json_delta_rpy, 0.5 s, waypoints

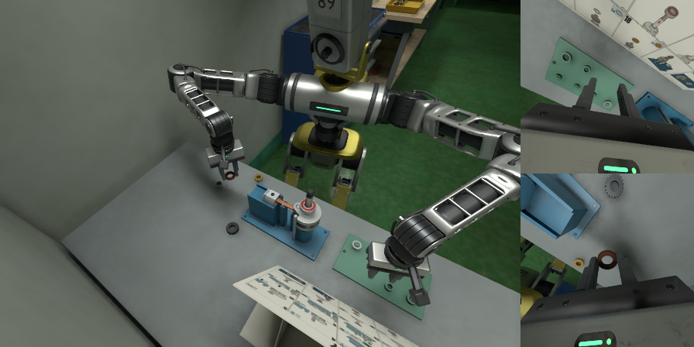R 334 -260 153, 0 0 -100, 68 -74 0, 33. L 490 240 132, 0 0 -100, 16 -99 0, 39. Base. Camera 786 74 764, -60 -29 -75, -38 92 -5

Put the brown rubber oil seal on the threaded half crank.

{"right": {"position": {"x": 41.3, "y": 163.3, "z": 87.8}, "rotation": {"roll": 0.2, "pitch": -0.2, "yaw": 3.1}, "grip": 0.00}, "left": {"position": {"x": 0.0, "y": 0.1, "z": 0.5}, "rotation": {"roll": -0.1, "pitch": 0.0, "yaw": 0.0}}, "base": {"forward": -0.1, "left": 0.0, "turn_left": 0.0}}
